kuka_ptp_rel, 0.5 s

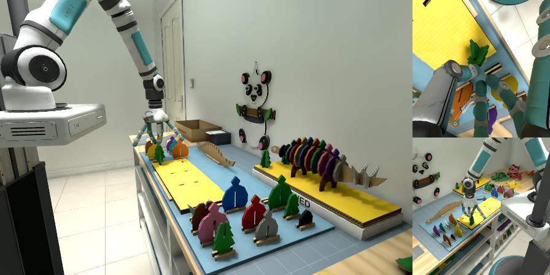R joints -49 26 125 0 29 -57, 340 321 133, 1 0 -100, -28 96 0, 13, tips 0 -14 146, 102 -33 138, 9 12 147, -9 12 147, -102 -33 138. Torso joints 750. Base. Camera 435 -670 371, 12 97 -22, 99 -13 -1

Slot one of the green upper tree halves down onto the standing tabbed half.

PTP_REL {A1 -0.21, A2 2.18, A3 -0.42, A4 -0.03, A5 -1.75, A6 0.23}
GRIP(13.8)
SET_thumb({thumb_x 0.0, thumb_y -1.0, thumb_z 0.2})
SET_index({index_x 4.8, index_y -1.0, index_z -3.8})
SET_ring({ring_x -0.6, ring_y 0.2, ring_z -1.0})
SET_little({little_x -4.6, little_y -1.7, little_z -3.5})
